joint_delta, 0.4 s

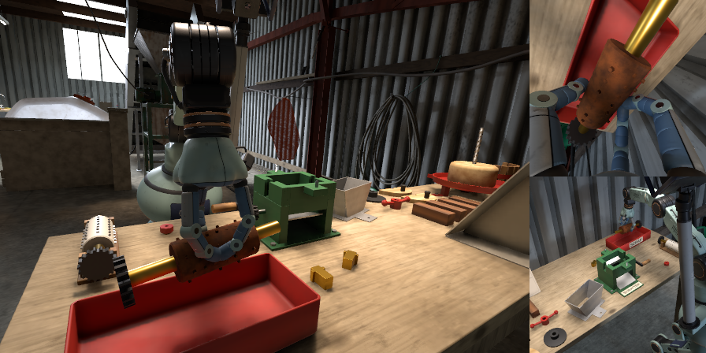R joints 12 47 44 5 67 -16, 679 -134 134, 18 1 -98, 98 4 18, 36, tips 0 -53 146, 5 12 141, -4 12 140. Torso joints 158. Base. Camera 996 -246 314, -85 48 -22, 49 87 5

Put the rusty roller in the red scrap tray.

R503523494500481497485t500547485i473476471m525476472 B500500500
